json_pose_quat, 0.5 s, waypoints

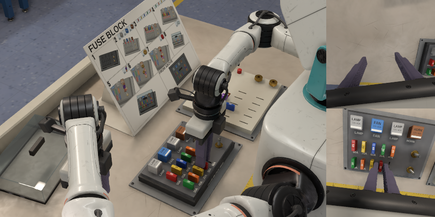R 331 10 44, 0 0 -100, 12 -99 0, 15. L 391 334 146, 0 -1 -100, 32 -95 0, 80. Base. Camera -100 726 953, 46 -59 -66, -79 -62 0
{"right": {"position": [0.331, 0.010, 0.044], "rotation": [0.001, -0.998, -0.062, 0.000], "gripper": 0.015}, "left": {"position": [0.391, 0.334, 0.146], "rotation": [0.002, 0.987, 0.161, -0.001], "gripper": 0.080}, "base": [0.000, 0.000, 0.000]}

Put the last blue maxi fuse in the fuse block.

{"right": {"position": [0.349, -0.055, 0.092], "rotation": [0.000, -0.998, -0.063, -0.001], "gripper": 0.020}}
